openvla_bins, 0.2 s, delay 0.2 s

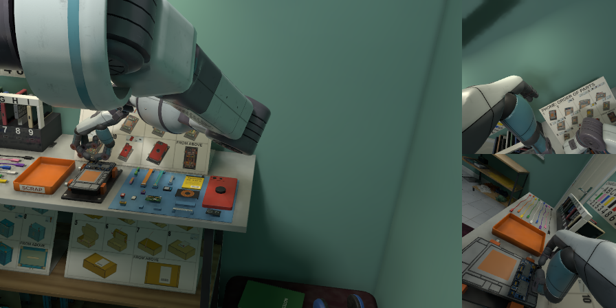R -409 17 1486, -7 90 42, -98 -15 16, 1, tips 24 43 134, 27 74 135, 9 55 81. L -356 -420 1313, -7 91 42, -2 42 -91, 119, tips 22 14 152, 30 -130 154, 6 -130 154. Camera 707, 7 -90 -42

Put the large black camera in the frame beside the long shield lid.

128 129 128 128 128 128 0 128 128 128 128 128 128 128 128 128 128 128 128 128 128 128 255 128 128 128 128 128 128 128 128 128
